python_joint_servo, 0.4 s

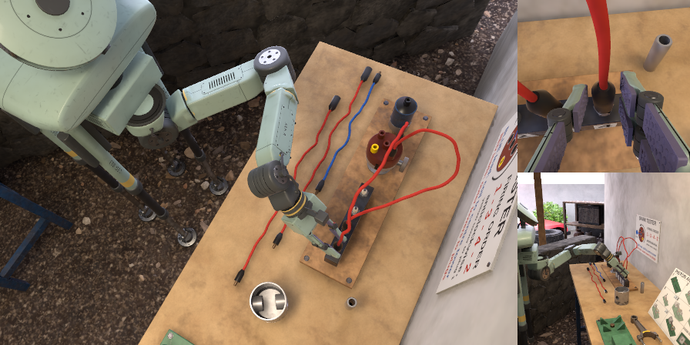R joints -52 97 71 117 114 81 -60, 804 -70 123, 71 -8 -70, -12 -99 0, 31. Torso joints 587. Camera 860 -307 1145, -28 28 -92, 87 48 -11
arm.servo_j([-0.910, 1.697, 1.231, 2.047, 1.982, 1.407, -1.042])
arm.gripper.move(0.031)
torso.move(0.587)

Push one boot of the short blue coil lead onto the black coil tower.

arm.servo_j([-0.931, 1.699, 1.215, 2.087, 1.981, 1.416, -1.061])
